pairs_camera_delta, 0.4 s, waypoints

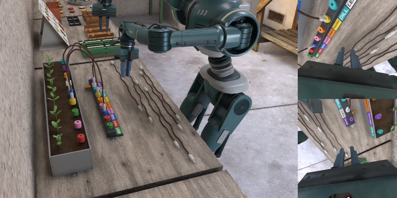R -221 -341 1501, -11 84 54, -99 -4 -14, 19. L -109 -115 1418, -9 95 31, 68 -17 71, 19. Base. Camera 744, 0 -86 -51

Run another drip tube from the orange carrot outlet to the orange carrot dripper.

R: position x=+8 y=+25 z=+145 rotation rx=+23.5 ry=-5.8 rz=-1.5 | L: position x=+35 y=+47 z=-25 rotation rx=-15.5 ry=+18.2 rz=-9.3 | base forward=+0 left=+0 turn_left=+0.0
